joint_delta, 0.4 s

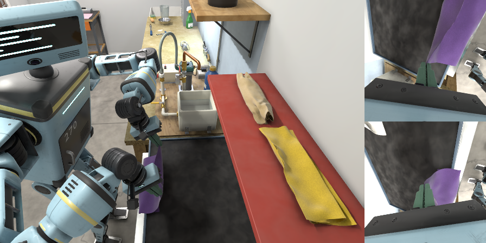R joints 97 60 -74 121 -105 80 -51, 478 -247 106, 39 15 -91, -85 -32 -42, 2. L joints 115 7 -94 104 74 -92 16, 444 -33 107, 42 6 -90, -89 -13 -43, 1. Torso joints 485. Base. Camera 590 -599 746, -6 74 -67, 100 9 0

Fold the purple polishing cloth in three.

R467520494515457442490498 L489495474515450508528499
